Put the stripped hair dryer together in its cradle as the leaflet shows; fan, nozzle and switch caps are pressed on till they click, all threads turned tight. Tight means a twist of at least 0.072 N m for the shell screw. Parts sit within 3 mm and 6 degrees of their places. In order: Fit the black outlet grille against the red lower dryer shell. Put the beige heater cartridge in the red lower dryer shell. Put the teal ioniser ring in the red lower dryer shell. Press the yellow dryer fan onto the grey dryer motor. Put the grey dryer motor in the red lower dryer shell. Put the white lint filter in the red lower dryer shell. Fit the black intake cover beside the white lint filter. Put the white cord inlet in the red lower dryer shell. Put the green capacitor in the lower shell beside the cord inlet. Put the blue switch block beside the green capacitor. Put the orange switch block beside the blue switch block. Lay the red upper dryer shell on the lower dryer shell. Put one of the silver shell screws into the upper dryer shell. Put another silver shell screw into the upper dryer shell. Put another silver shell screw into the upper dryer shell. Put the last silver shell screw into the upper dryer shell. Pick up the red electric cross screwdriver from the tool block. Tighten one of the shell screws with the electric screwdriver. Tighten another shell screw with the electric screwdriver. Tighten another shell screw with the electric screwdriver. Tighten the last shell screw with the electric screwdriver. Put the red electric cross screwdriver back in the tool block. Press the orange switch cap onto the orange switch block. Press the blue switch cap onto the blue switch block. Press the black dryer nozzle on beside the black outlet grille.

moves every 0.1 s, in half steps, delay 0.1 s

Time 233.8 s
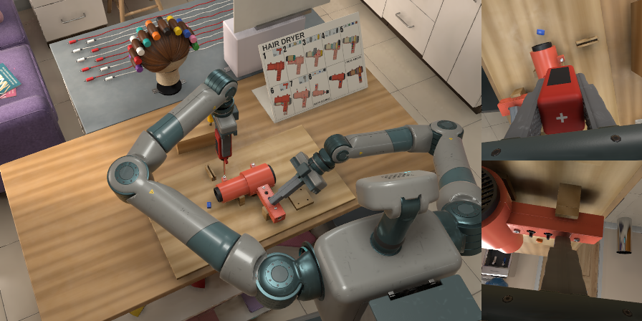C554 R532856465427558464544500410000e665819500 L494820491500600500467500594042e440770427

L501522497
L501518497
L502518499
L502516499
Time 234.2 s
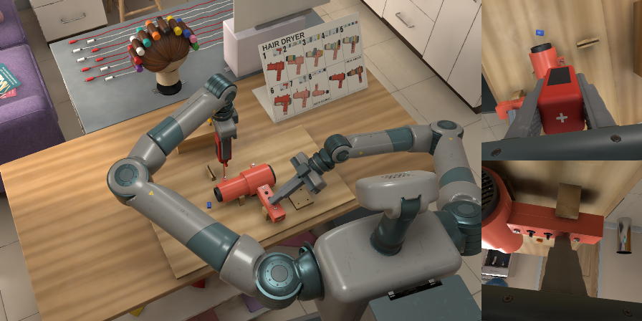C554 R532856465427558464544500410000e665819500 L494823490500600501467500594042e440771427

hold
L500512500
hold
hold
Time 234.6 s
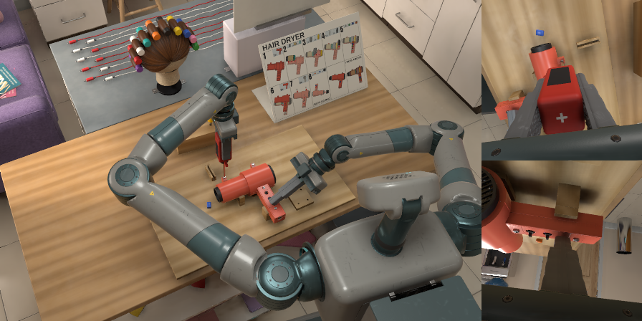C554 R532856465427558464544500410000e665819500 L494823490500600500467500594042e440772427

hold
hold
hold
hold
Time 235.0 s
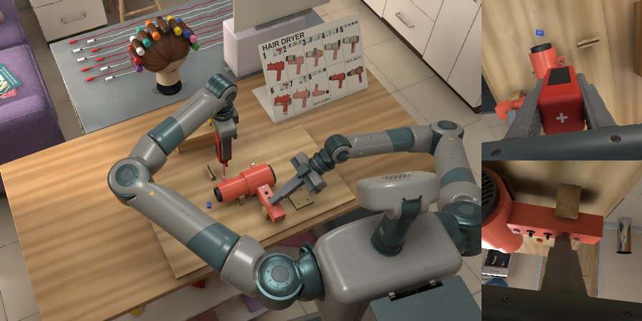C554 R532856465426558464544500410000e665819500 L494823490500600500467500594042e440772427

hold
hold
hold
L501510497
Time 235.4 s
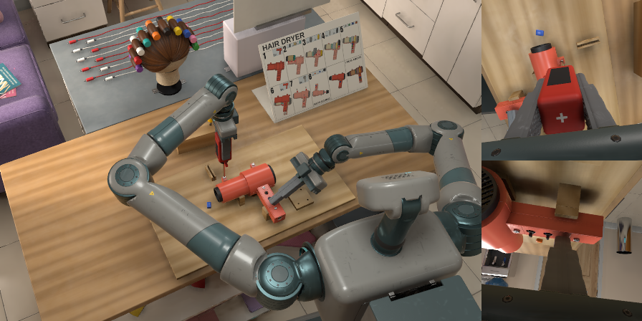C554 R532856465426558464544500410000e665819500 L494823490500600500467500594042e440772427

hold
L502512499
hold
hold
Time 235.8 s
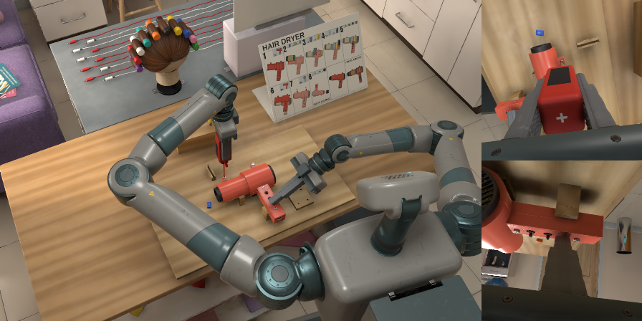C554 R532856465427558464544500410000e665819500 L494823490500600500467500594042e440772427

hold
hold
hold
hold
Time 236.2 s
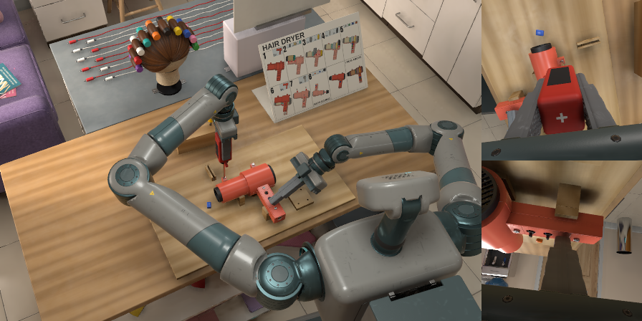C554 R532856465427558464544500410000e665819500 L494823490500600500467500594042e440772427

hold
L501512497
hold
hold
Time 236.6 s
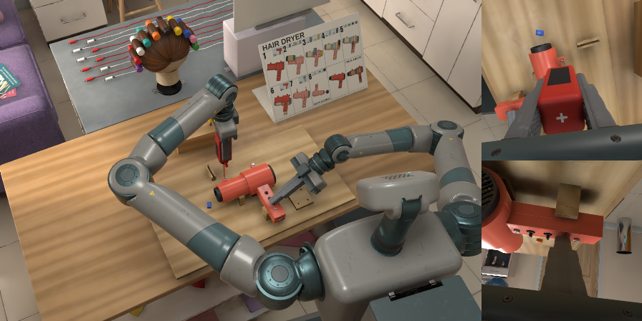C554 R532856465427558464544500410000e665819500 L494824490500600500467500594042e440772427

hold
hold
hold
hold
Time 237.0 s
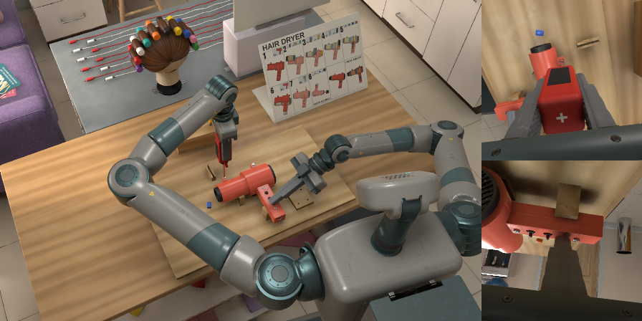C554 R532856465427558464544500410000e665819500 L494824490500600500467499594042e440772427

hold
L502510499
hold
hold
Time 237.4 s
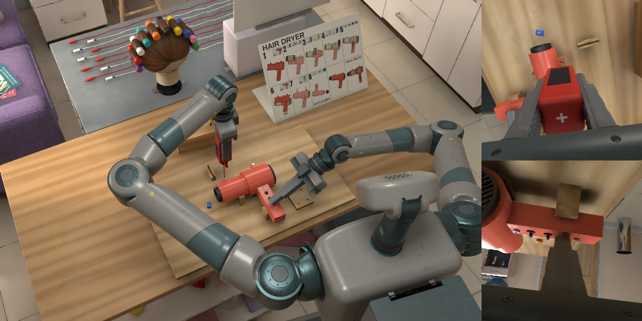C554 R532856465427558464544500410000e665819500 L494824490500600500466499594042e440772427

L502512499
hold
hold
hold
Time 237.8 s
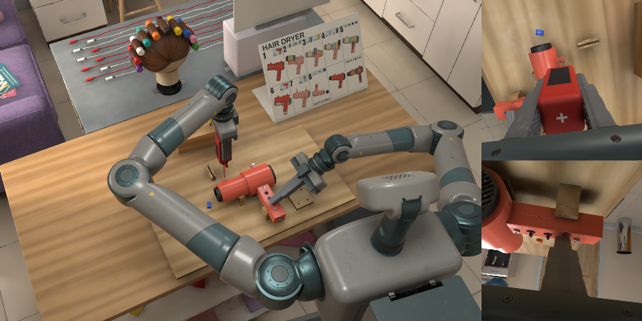C554 R532856465427558465544500410000e665819500 L494824490500600501465499594042e440772427

hold
hold
L502510499498506501500
hold
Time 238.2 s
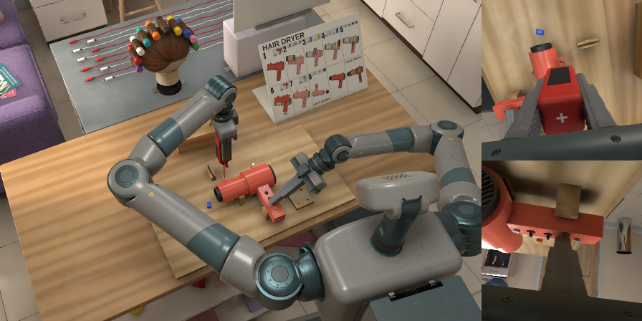C554 R532856465427558464544500410000e665819500 L494824490500600500465500594042e440772427

hold
hold
hold
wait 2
L501508497500500500500
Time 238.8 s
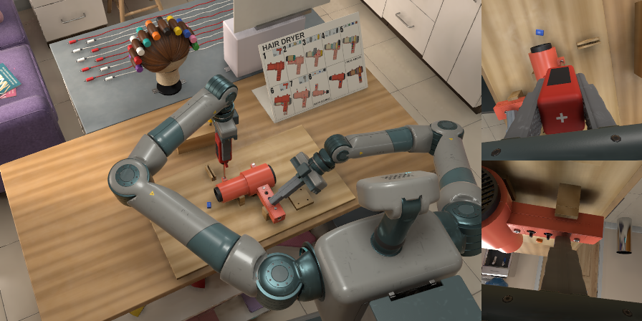C554 R532856465427558464544500410000e665819500 L494824491500600500466500594042e440772427

L501506497500498500500
L501504497500496500500
hold
R504502499 L501502497500494500500
R509484501 L501500497
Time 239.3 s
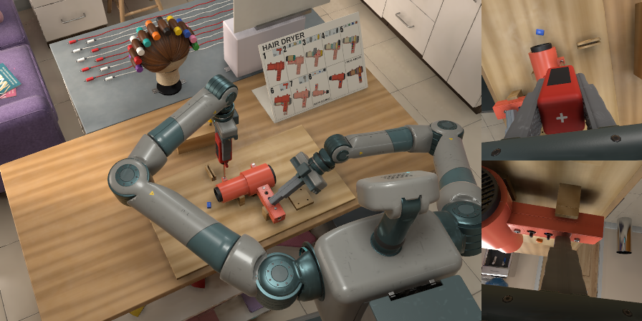C554 R532856465427558464544500410000e665819500 L494824491500600500464500593042e440772427

R521464505501498496500 L501498497500494500500
R543448514505490490500 L501492497
R571444520509480484500 L501484497500496500500
R591454523514470478500 L501470497
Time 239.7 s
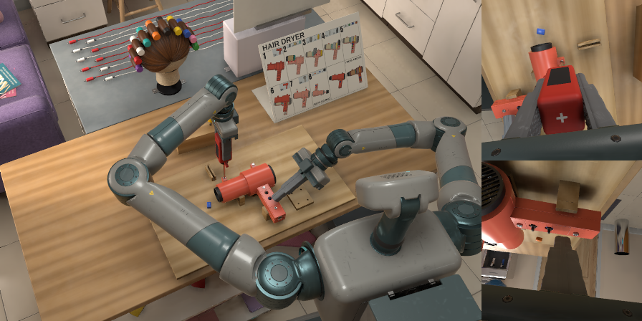C554 R537851467430561463547500412000e668813501 L494824491500600500462500592042e440772427

R604468525517464475500e529422511 L501460502
R609476527520460472500 L496460518500502500500
R610482529522460471500 L489466540500504500500
R611484531523458470500 L468478573
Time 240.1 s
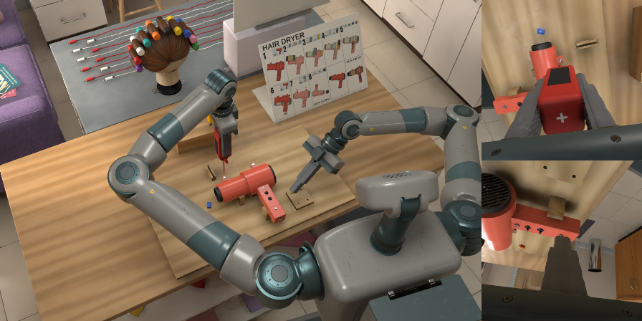C554 R552846472447573458562501422000e673802503 L493819493500600500462500592042e441769428

R611484533524458472500 L447486597500504500500
R611484533525458474500 L430494614
R612484535527460475500 L421496619
R612484535528460477500 L417498620503502501500
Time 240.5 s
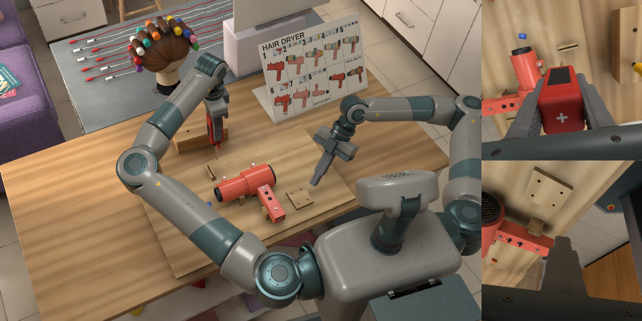C554 R568844477466585459577501437000e676793503 L485817509501600498464502593042e447769435

R610484535531460479500e526446495 L417496620
R608484534529460481500e527448493 L419498618
R604484535529462481500 L420496615503502503500
R590484532526466484500 L429498599
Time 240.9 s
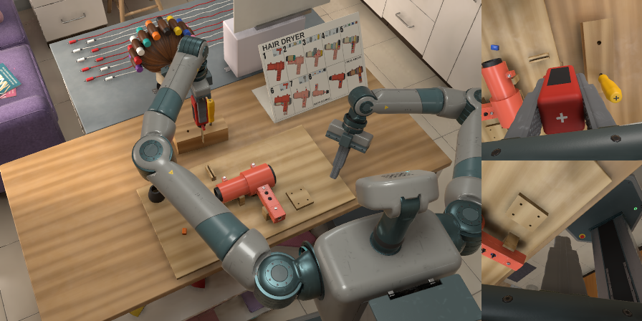C554 R585842482482593468589501454000e681785502 L472817527502600499464502593042e457768445

R578486528523472488500 L442498582
R566488523520474491500 L451500566
R560488521520476491500 L460502555
R571486526523472492500 L469514539
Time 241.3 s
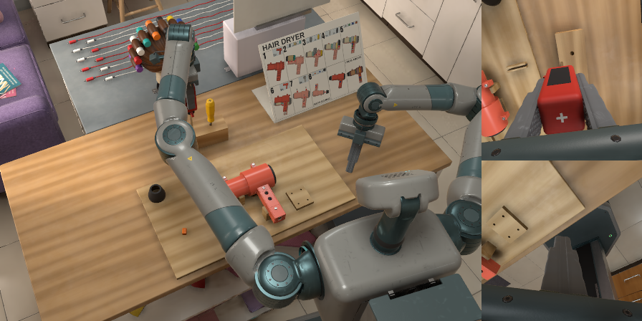C554 R595840487491597477595501467000e686781500 L464818539501600499465501594042e470766456

R583484532527468493500 L479526524
R591482536531466493500 L489524510
R589480534531466493500e565478467 L496514501501502502500
R574482529528472494500
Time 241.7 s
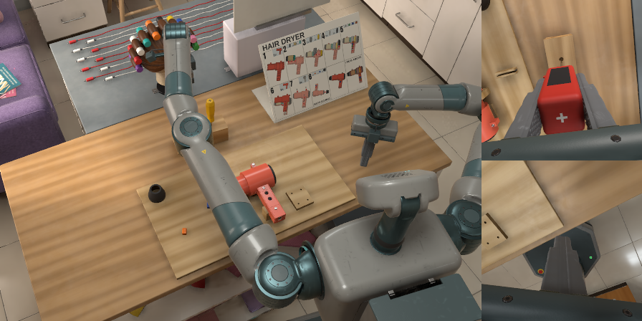C554 R608838492497600491599501484000e694779496 L461822543500600500465501594042e477767460

R557486522521478495500
R536492513514486497500
R519496506506492498500
L500498494
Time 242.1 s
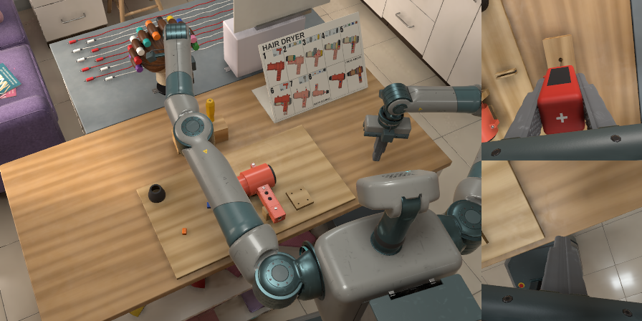C554 R615836495500600500600500494000e700777492 L461822543500600500466500594042e478767460

hold
hold
hold
hold
hold
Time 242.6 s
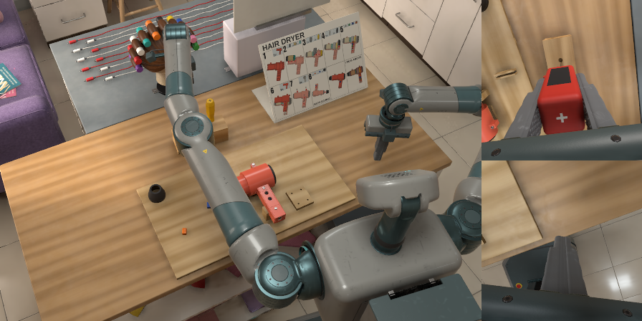C554 R616836495500600499600500494000e700777492 L461822543500600500466500594042e477767460

L503496490
R499498496 L502496489
hold
hold
hold
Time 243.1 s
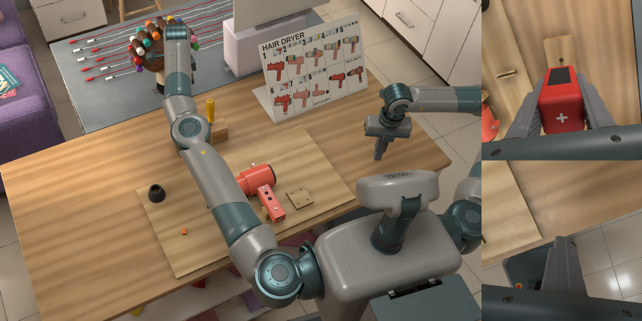C554 R616836495500600499600500494000e700777492 L461822542500600500466500594042e476767459

hold
L502506493
L501514491
L501522491
L502524493
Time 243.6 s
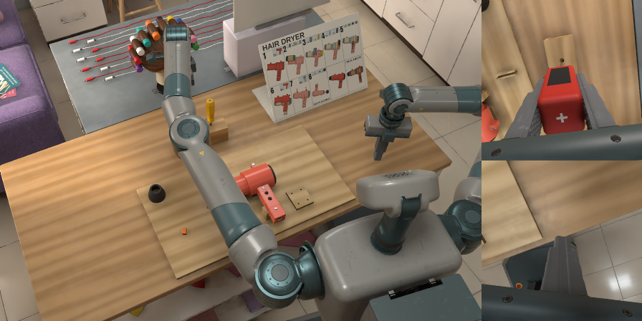C554 R616836495500600499600500494000e700777492 L461824542500600500465500594042e474769458

L502524495
L502524495
L502532495
L500542494
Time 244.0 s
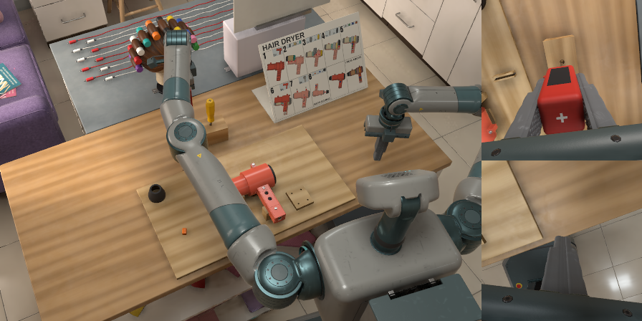C554 R616836495500600499600500494000e700777492 L461828542500600500466500594042e473771458

L500554494
L498570494
L499586496499500498500
L497600497
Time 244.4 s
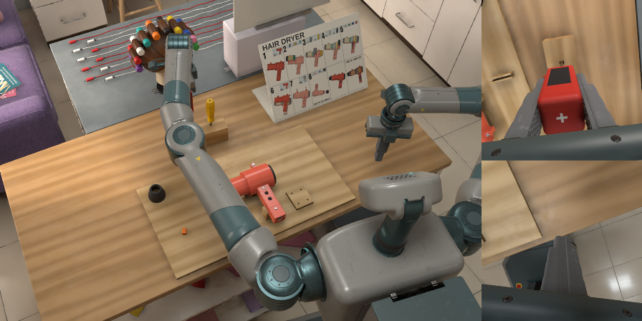C554 R616836494500600500600500494000e700777492 L462835542499600501465499594042e471776457

L499552498
hold
hold
hold
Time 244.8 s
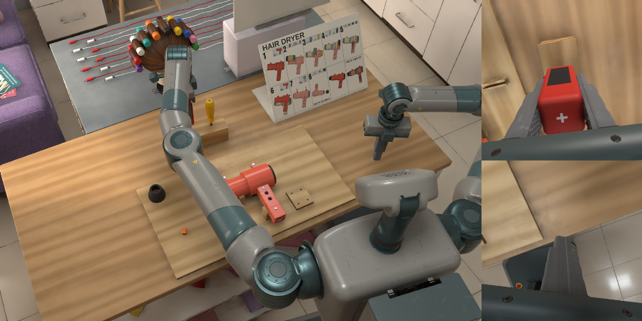C554 R616836495500600500600500494000e700777492 L461842542500600500465500594042e470779457

hold
hold
hold
hold
